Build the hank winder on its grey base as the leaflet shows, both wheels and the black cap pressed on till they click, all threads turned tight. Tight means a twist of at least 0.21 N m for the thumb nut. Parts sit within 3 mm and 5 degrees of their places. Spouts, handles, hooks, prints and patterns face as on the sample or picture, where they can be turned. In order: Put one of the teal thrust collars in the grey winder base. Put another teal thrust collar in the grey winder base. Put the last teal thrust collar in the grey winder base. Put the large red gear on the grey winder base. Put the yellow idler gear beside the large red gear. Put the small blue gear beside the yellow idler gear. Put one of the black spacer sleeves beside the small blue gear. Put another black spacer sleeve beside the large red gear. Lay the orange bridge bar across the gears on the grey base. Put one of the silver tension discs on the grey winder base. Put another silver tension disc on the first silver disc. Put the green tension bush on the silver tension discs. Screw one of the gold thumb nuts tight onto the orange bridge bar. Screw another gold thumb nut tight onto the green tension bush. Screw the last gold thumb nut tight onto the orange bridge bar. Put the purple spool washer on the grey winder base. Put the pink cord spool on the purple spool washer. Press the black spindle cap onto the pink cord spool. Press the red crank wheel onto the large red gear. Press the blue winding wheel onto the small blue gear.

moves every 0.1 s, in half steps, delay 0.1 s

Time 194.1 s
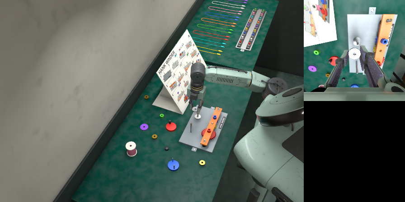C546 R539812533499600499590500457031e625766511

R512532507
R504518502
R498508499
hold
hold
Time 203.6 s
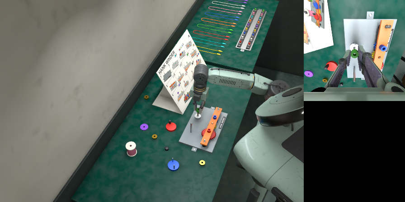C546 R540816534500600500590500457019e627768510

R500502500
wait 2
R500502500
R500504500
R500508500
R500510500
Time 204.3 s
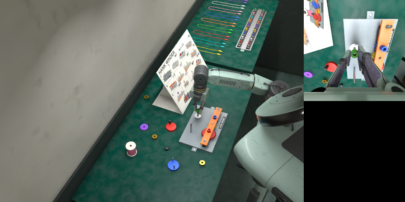C546 R540816534499600500590500457019e627769510

R500510500
R500510500
R500512500
R500512500
R500512500
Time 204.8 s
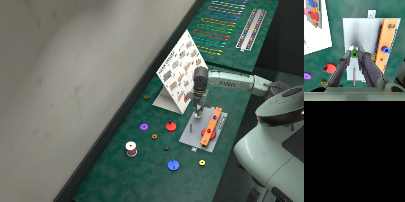C546 R540819534499600500590500457019e627770511

R500512500
R500512500
R500512500
R500512500e500502500
R500512500e503500499
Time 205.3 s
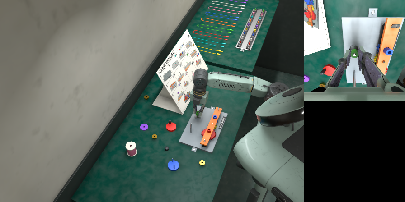C546 R540823534500600500590500457019e627772511

R500512500e500502500
R500512500e500502500
R500508500
hold
hold
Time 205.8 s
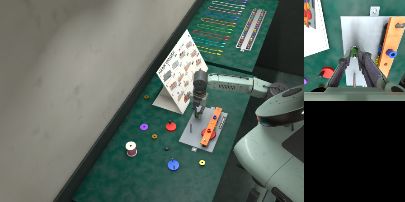C546 R540825534500600500590500457019e627772511

R500500500500498500514
hold
R500500500500500500500
hold
hold
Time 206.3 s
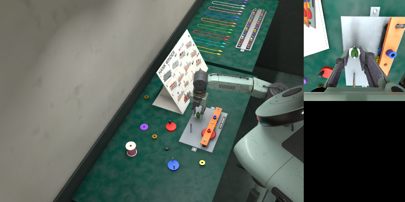C546 R540825534500600500591500458033e627772511

hold
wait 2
R498482499
R494462498
R475448487500496500500
R449448476500494500512
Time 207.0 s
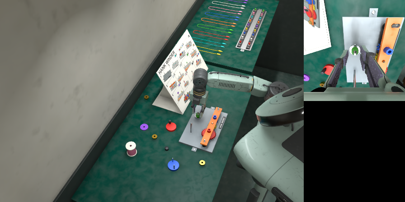C546 R538819533499600500591501458033e626770511

R424458463500490500500e433470524
R409472454500488500500e417470526
R401486451500488500500e411480525
R397496450500488500500e403488524
R397504450500488500500e403492519
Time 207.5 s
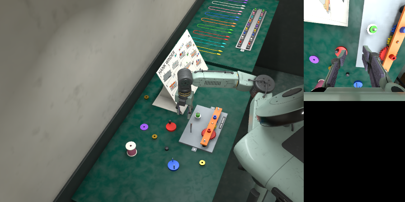C546 R515812521500600500595500468045e604763517

R397508450500488500500e400496514
R401514451499488502500e403502509
R399522451499488502500e400508505
R405534453501488503500e404514500
R410544455502488501500e412520497
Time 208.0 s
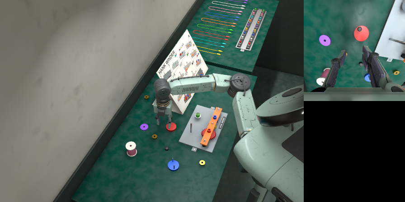C546 R489817509500600500598500478045e578764520

R441548470502492501500e442520497
R471546486499496502500
R494534499499498502500
R499520502
hold
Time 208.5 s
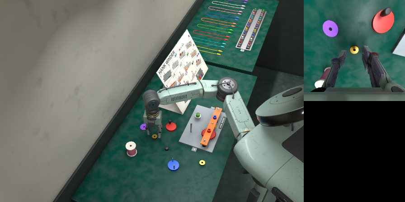C546 R481826505500600500598500482045e570769519

hold
hold
R500518500
R500534500500500500489
R500534500
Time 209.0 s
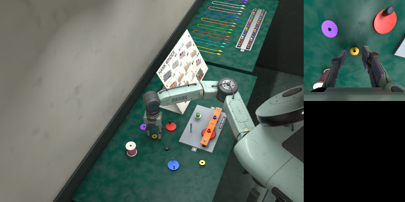C546 R481830505500600500598500482045e570771520

R499520502
R500510500
hold
hold
R500498500500500500466
hold
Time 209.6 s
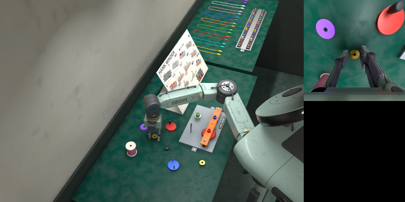C546 R481833505500600500598500482034e570773520

R500500500
hold
hold
hold
hold
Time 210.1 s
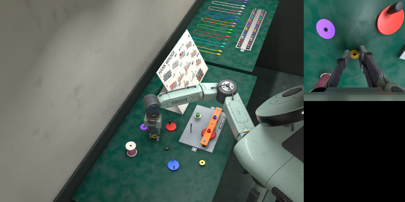C546 R481833505500600500598500482026e570773520

hold
hold
hold
R506486502
R515470506e515482500
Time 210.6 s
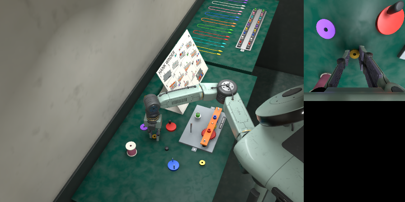C546 R481833505500600500598500482025e570772520

R539462516500498500500e540476502
R565464526500494500500e566480504
R587466535500490500500e590486504
R596468539500490500500e598488499
R602470541498490499500e603494494
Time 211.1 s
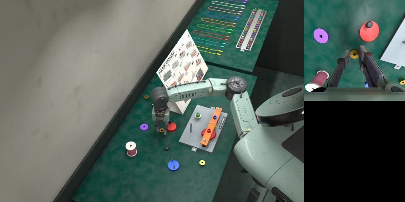C546 R498823512499600500599501488025e589768520

R602470541499488497500e601494489
R600472541499488497500e597496483
R602472541501488498500e597496476
R605474540500490500500e595500471
R602476541500490500500e588500468
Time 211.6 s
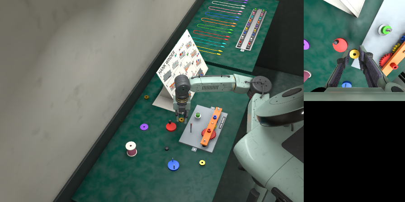C546 R522816521499600500600501498025e615767515

R602478541499490497500e582502465
R604478542499488497500e582486457
R603480539501488498500e578472449
R602484541500490500500e574484449
R604490542500490500500e569502451
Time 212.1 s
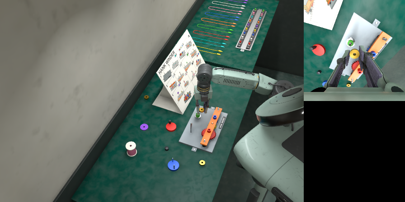C546 R549810532500600500600500508025e636764503

R600498541500490500500
R574514530501492498500
R540528517
R515530506501498498500
R504520502
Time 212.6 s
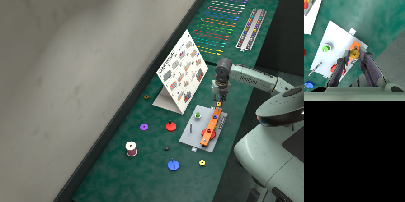C546 R568813540500600500599500514025e646770497

R500510500
R500506500
hold
hold
hold
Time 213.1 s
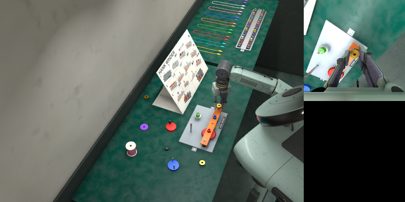C546 R568816540500600500599500514025e646771497

R498502499
R498504499
R500508500498500499500
R500510500
R500510500e500500500
R500512500e503498497
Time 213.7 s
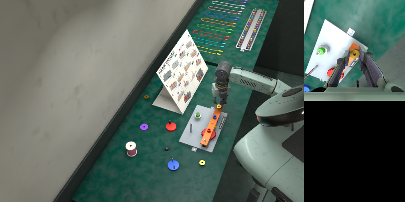C546 R568818540500600499599500514025e646771497

R500512500
R500512500
R500510500
hold
hold
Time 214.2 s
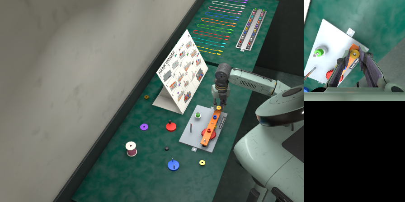C546 R568820540500600499599500514025e647772497

R500502500500548500500
R500502500500598500500e502484494
R500502500500624500500e504472491
R500502500500624500500
R498502499500624500500e501476494
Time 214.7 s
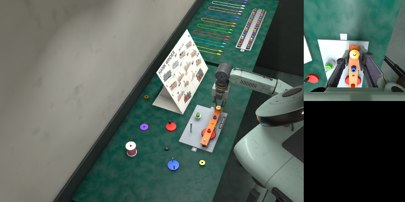C546 R568820540500600499581500441025e647768496

R498502499500622500500e501472492
R498502499500622500500
R498502499500622500500e497468492
R498502499500624500500
R498502499500622500500e495464491
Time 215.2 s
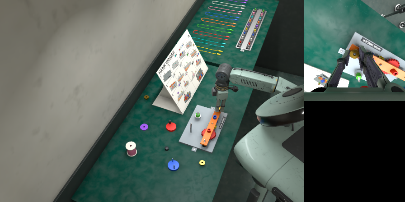C546 R569820540499600500484500401025e647760493

R498502499500622500500
R497502501500624500500
R497502501500624500500e498494499
R497502501500624500500
R497502501500624500500e498504504
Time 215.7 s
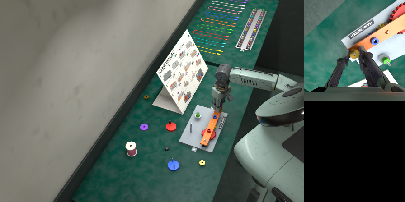C546 R569820539500600500405500469025e646755492

R497502501500624500500
R497502501500624500500e497496501
R497502501500624500500e498506504
R499500502500622500500
R499500502500622500500e498504504
